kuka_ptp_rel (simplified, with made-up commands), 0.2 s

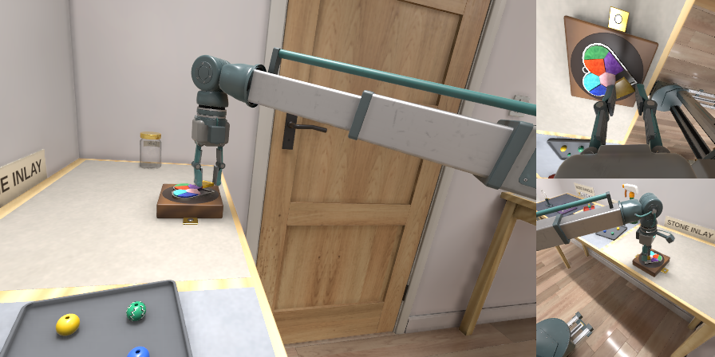R joints 50 98 186 186 0 -98 35, 583 -630 1027, 0 0 -100, -100 -9 0, 31. Torso joints 654. Base. Camera 751 -7 1227, -44 -85 -28, -90 43 12

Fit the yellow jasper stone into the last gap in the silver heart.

PTP_REL {A1 0.10, A2 -0.36, A3 0.2, A4 0.2, A5 0.00, A6 0.22, A7 0.10}
GRIP(25.6)
